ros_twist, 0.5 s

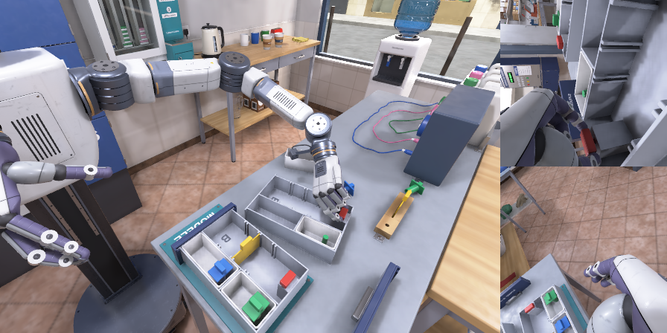R 433 44 1171, 39 73 -56, 67 -64 -36, 96, tips 15 -12 123, 21 106 124, 4 106 125, -13 107 122, -28 104 102. L 619 491 949, 70 12 -70, -19 98 -1, 17, tips 15 -25 125, 15 -71 126, 7 -44 68, -10 -41 60, -21 -40 54. Base. Camera 744 38 1424, -55 56 -62, 71 70 -1

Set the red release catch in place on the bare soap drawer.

right_twist: {linear: {x: 0.000, y: 0.000, z: 0.000}, angular: {x: 0.00, y: 0.00, z: 0.00}}
right_gripper: {position: 0.096}
right_thumb: {thumb_x: 0.000, thumb_y: 0.000, thumb_z: 0.000}
right_index: {index_x: 0.000, index_y: 0.000, index_z: 0.000}
right_middle: {middle_x: 0.000, middle_y: 0.000, middle_z: 0.000}
right_ring: {ring_x: 0.000, ring_y: 0.000, ring_z: 0.000}
right_little: {little_x: 0.000, little_y: 0.000, little_z: 0.000}
left_twist: {linear: {x: 0.000, y: 0.000, z: -0.003}, angular: {x: 0.00, y: 0.00, z: 0.00}}
left_gripper: {position: 0.020}
left_thumb: {thumb_x: 0.000, thumb_y: 0.014, thumb_z: 0.002}
left_index: {index_x: -0.001, index_y: -0.015, index_z: 0.002}
left_middle: {middle_x: 0.000, middle_y: 0.000, middle_z: 0.000}
left_ring: {ring_x: 0.000, ring_y: 0.000, ring_z: 0.000}
left_little: {little_x: 0.000, little_y: 0.000, little_z: 0.000}
cmd_vel: {linear: {x: 0.000, y: 0.000}, angular: {z: 0.000}}
